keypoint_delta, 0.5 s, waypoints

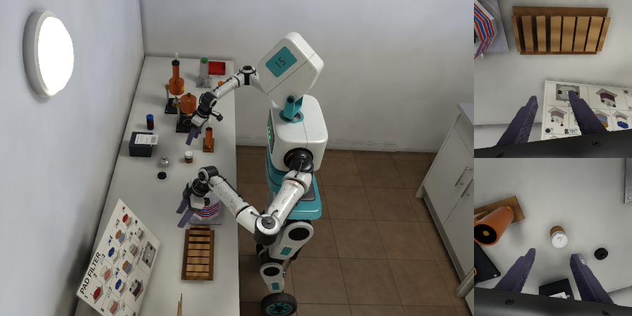R -127 1421 1660, -30 95 -2, -40 -15 -91, 68. L -129 1350 1088, -40 91 -6, 17 0 -99, 60. Base. Camera 1553, 5 68 73, 100 -7 0

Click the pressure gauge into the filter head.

R514534495436484492531504478 L500500500500500500500500500 B500500500
